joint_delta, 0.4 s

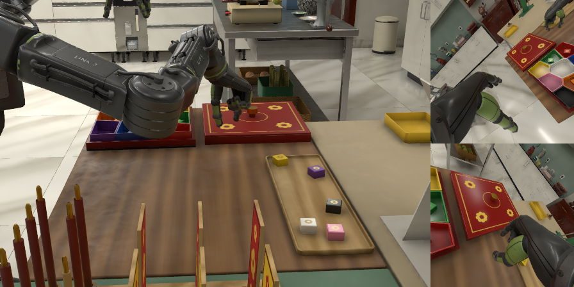R joints 60 50 -60 105 52 -70 38, 539 -212 84, -1 1 -100, 98 21 -1, 25, tips 15 19 125, 15 74 126, 6 44 74, -10 40 66, -22 39 59. L joints 75 57 -42 100 85 -89 3, 500 275 275, 1 0 -100, -82 57 0, 96, tips 15 12 123, 21 -106 124, 4 -106 125, -13 -107 122, -28 -104 102. Torso joints 324. Base. Camera -118 -1213 495, 49 79 -37, 85 -53 -1

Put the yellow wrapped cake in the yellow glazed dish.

R490535533365499535485501t500500500i500500500m500500500r500500500l500500500 B500500500
